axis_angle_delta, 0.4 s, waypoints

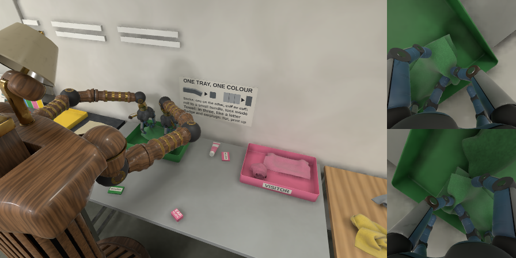R 861 -117 894, 23 -1 -97, 1 100 0, 5, tips 0 -6 177, 72 0 179, 2 19 176, -75 0 179. L 864 74 895, 23 0 -97, 1 100 0, 8, tips 0 9 178, 72 0 179, 1 -18 178, -74 0 179. Base. Camera -354 -724 1908, 76 27 -60, 33 -94 -1

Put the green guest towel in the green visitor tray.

right position: 1.5 0.0 -1.1; rotation: 0.12 -0.99 0.03 0.9; gripper: 0.0; thumb: 0.0 1.1 -0.8; index: 0.0 0.0 0.0; middle: -0.2 -1.5 -0.9; ring: 0.0 0.0 0.0
left position: 1.5 0.0 -1.1; rotation: 0.16 -0.99 0.02 0.8; gripper: 0.0; thumb: 0.0 -1.3 -0.9; index: 0.0 0.0 0.0; middle: 0.0 2.1 -1.3; ring: 0.0 0.0 0.0
base: 0.0 0.0 0.0
